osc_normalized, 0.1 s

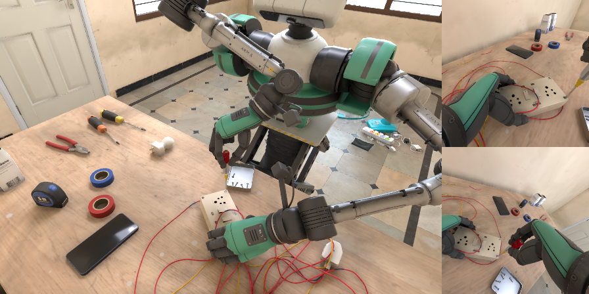R 424 30 149, 10 -5 -99, 67 -73 10, 2, tips 17 37 123, 25 56 126, 4 53 124, -10 41 57, -19 34 62. L 508 103 28, -27 -50 -83, -87 49 -1, 70, tips 16 -4 125, 22 -88 126, 4 -89 125, -12 -90 121, -28 -85 109. Camera 804 295 562, -62 -47 -63, -61 79 1

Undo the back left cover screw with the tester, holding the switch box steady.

[0.000, 0.000, 0.000, 0.000, 0.000, 0.000, 1.00, 0.000, 0.000, 0.000, 0.000, 0.000, 0.000, 0.000, 0.000, 0.000, 0.000, 0.000, 0.000, 0.000, 0.000, 0.000, 0.000, 0.000, 0.000, 0.000, 0.000, 0.000, -0.14, 0.000, 0.000, 0.000, 0.000, 0.000, 0.000, 0.000, 0.000, 0.000, 0.000, 0.000, 0.000, 0.000, 0.000, 0.000]
